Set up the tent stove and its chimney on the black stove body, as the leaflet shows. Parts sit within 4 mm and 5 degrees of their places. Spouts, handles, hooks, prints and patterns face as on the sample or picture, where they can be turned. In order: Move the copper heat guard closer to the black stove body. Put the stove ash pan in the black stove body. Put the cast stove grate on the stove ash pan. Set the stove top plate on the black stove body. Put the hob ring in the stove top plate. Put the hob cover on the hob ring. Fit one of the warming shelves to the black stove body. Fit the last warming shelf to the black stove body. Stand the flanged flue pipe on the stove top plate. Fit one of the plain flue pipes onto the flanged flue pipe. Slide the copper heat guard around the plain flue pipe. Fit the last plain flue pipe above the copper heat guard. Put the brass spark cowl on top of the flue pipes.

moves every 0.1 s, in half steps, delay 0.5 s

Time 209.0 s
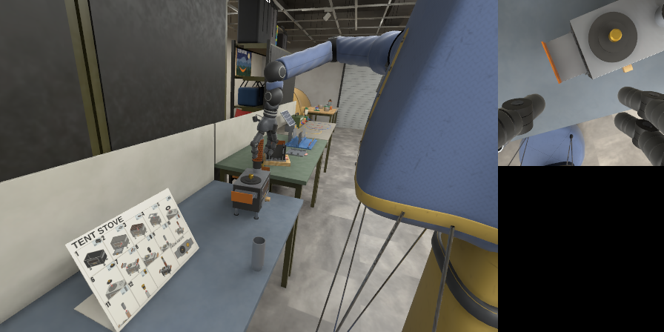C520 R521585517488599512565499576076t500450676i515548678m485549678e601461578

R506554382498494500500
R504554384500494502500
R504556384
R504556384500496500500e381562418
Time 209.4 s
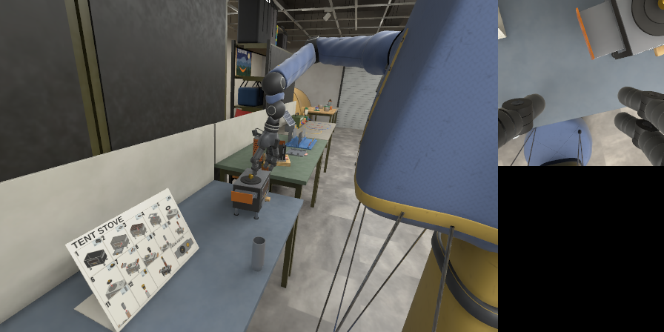C520 R521596493487599511562499579076t500450676i515548678m485549678e573465571

R504558386498496500500e392564412
R503562392498494500500e406568411
R505570402e424582417
R501558428
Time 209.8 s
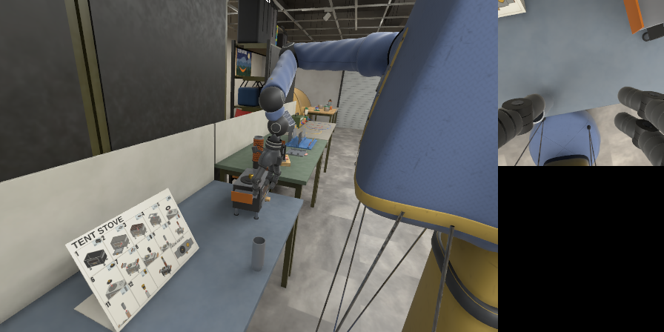C520 R521608470486599511559499581076t500450676i515548678m485549678e543476556

R501554462500498502500
R501538488
hold
hold
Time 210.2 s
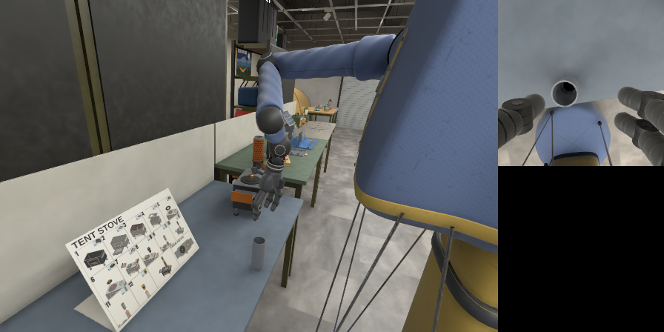C520 R521621448487599510557500582076t500450676i515548678m485549678e520490536

hold
hold
hold
R500498498
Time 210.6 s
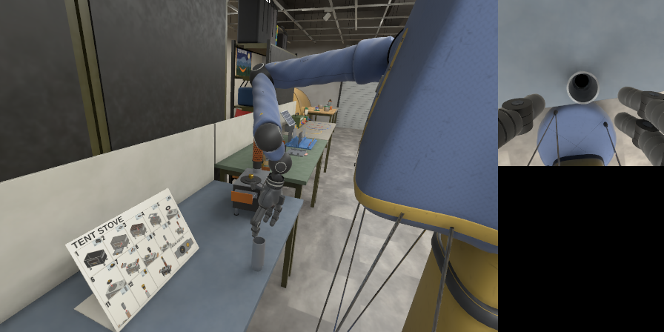C520 R521630443486599510556500583076t500450676i515548678m485549678e518499531

R500500498
hold
hold
hold
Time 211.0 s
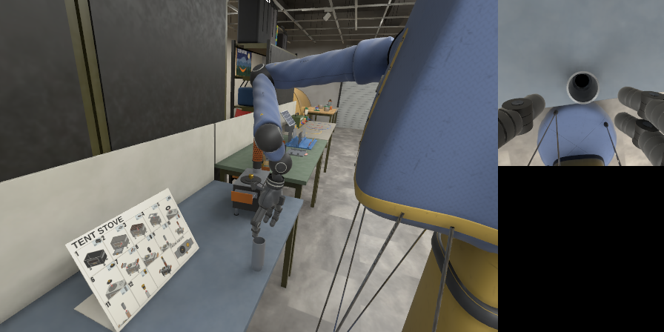C520 R521630443486599509556500583076t500450676i515548678m485549678e518499531

R500514500t500503500i500498500m500498500
R498534502t500509499i500493499m500493499
R496558506t500504500i500497500m500497500
R494570506t500511499i500491499m500491499e523550512
R494568504t500497501i500502501m500502501
